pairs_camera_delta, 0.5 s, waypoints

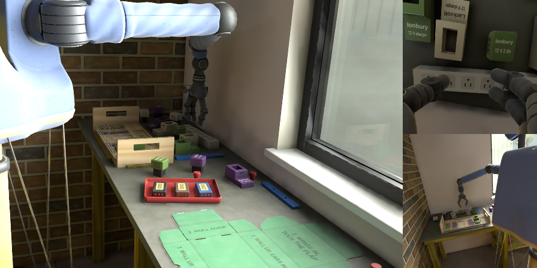R -26 -73 2161, -8 96 28, -51 -28 82, 61, tips 0 -42 176, 15 41 178, -15 41 178. Base. Camera 1518, 6 -96 -28

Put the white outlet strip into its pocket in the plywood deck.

position x=+24 y=+19 z=+30 rotation rx=-1.0 ry=+16.3 rz=+4.4 grip=-1 thumb thumb_x=+0 thumb_y=+0 thumb_z=+0 index index_x=+0 index_y=+0 index_z=+0 middle middle_x=+0 middle_y=-1 middle_z=+0 | base forward=+0 left=+0 turn_left=+0.0
